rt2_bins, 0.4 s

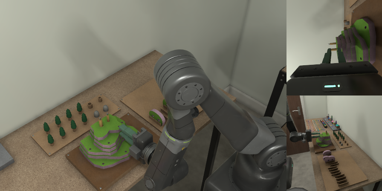R 441 239 117, 100 0 -6, -6 0 -100, 20. Base. Camera -143 697 972, 53 -50 -68, -69 -72 -1

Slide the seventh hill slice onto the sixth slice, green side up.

0 131 120 182 122 139 139 190 128 128 128
